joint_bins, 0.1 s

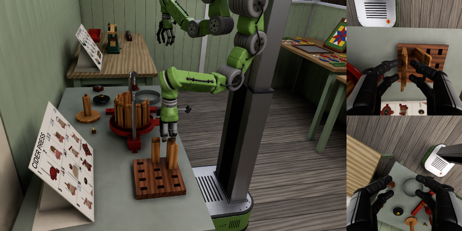R joints 62 -26 88 56 107 163 -77, 258 -531 332, 0 0 -100, -53 85 0, 50, tips 18 -33 147, 18 33 147, -18 33 146, -18 -32 146. L joints 22 -19 37 86 132 132 20, 395 319 156, 0 -1 -100, 1 100 -1, 22, tips 19 19 146, 18 -18 146, -18 -19 147, -18 19 146. Torso joints 827. Base. Camera 591 1223 765, -20 -85 -48, -98 20 6

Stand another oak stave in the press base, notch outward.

128 128 128 128 128 128 128 101 128 128 128 128 128 128 128 128 128 128 128 128 128 130 123 127 132 121 132 45 128 128 128 128 128 128 128 128 128 128 128 128 128 128 128 128
